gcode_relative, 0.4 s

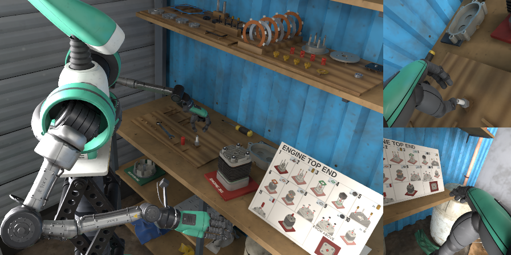R 383 -292 166, 51 29 -81, 84 -38 39, 96, tips 15 -21 118, 21 115 119, 4 116 120, -12 116 116, -28 111 97. L 450 382 113, 3 2 -100, -100 -8 -3, 26, tips 15 -27 124, 23 -67 125, 6 -68 124, -10 -40 65, -21 -39 59. Base. Camera 185 -1098 1038, 13 84 -52, 99 -12 5

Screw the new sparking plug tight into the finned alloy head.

T1 G91 G1 X0.0 Y0.0 Z0.0 A0.0 B0.0 C0.0 S95.6
T2 G91 G1 X-8.3 Y14.7 Z-13.5 A-0.2 B-0.3 C-0.2 S31.1
T2 M100 (thumb) -0.5 3.9 1.0
T2 M100 (index) 0.2 -3.1 0.3
T2 M100 (middle) 0.0 -2.2 0.7
T2 M100 (little) -0.6 -0.7 1.6
